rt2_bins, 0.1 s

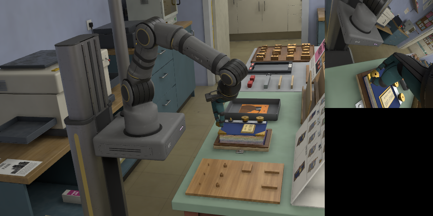R 381 -106 93, 0 0 -100, -53 85 0, 11, tips 13 22 104, 13 52 105, 6 38 52. Base. Camera 635 -1274 588, -34 88 -34, 94 32 -10

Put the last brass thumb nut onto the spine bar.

0 130 144 128 128 129 148 255 128 128 128 128 128 128 128 128 128 128 128 128
